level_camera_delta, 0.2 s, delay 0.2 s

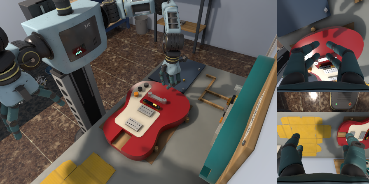R -305 363 297, 0 100 0, 60 0 80, 112, tips 19 -66 131, 19 66 131, -19 66 131, -19 -66 131. L 106 585 634, -5 100 -3, 52 0 -85, 16, tips 19 16 131, 19 -16 131, -19 -16 131, -19 16 131. Base. Camera 684, -5 71 71, 100 7 0

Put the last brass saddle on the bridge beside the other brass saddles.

R500500500500500500500t500500500i500500500m500500500r500500500 L586529575504388498499t500500500i500500500m500500500r500500500 B500500500
